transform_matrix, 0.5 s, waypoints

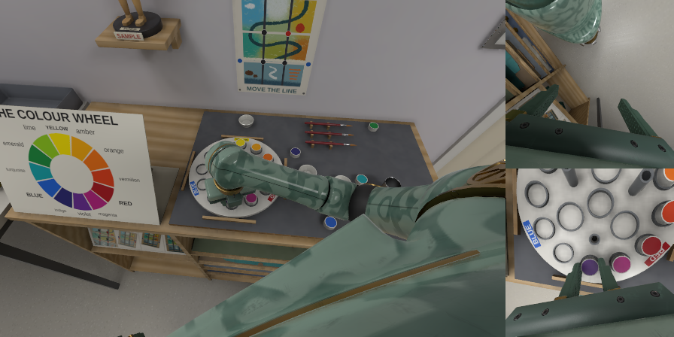R 386 -131 867, 16 -2 -99, -23 -97 -2, 31. L 223 275 705, 10 -2 -99, -16 99 -4, 110. Base. Head -30 55. Camera 107 -36 1428, 50 -29 -82, -50 -87 0
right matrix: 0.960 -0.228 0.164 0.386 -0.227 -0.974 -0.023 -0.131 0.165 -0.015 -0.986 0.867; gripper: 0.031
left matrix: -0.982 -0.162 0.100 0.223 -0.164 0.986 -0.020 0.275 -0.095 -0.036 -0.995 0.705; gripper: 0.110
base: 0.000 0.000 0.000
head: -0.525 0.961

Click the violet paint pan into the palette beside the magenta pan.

right matrix: 0.959 -0.228 0.165 0.386 -0.227 -0.973 -0.025 -0.131 0.166 -0.014 -0.986 0.855; gripper: 0.021
head: -0.523 0.961
